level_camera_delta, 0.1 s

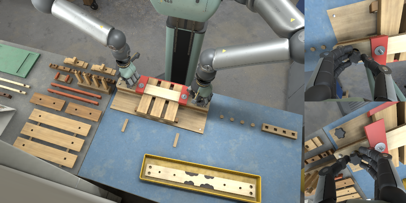R -147 973 598, 1 100 1, 81 0 -58, 28, tips 0 -23 145, 23 17 145, 0 23 147, -23 17 145. L 186 973 495, 0 100 -1, -84 1 54, 28, tips 0 23 145, 23 -15 145, 0 -23 147, -23 -16 145. Base. Camera 1064, -3 90 44, 100 3 0

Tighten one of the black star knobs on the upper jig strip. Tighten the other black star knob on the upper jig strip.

R500500499501558501485t500508498i500501500m500492498r500500500 L502500499501558499485t500491497i500500500m500508498r500499500 B500500500
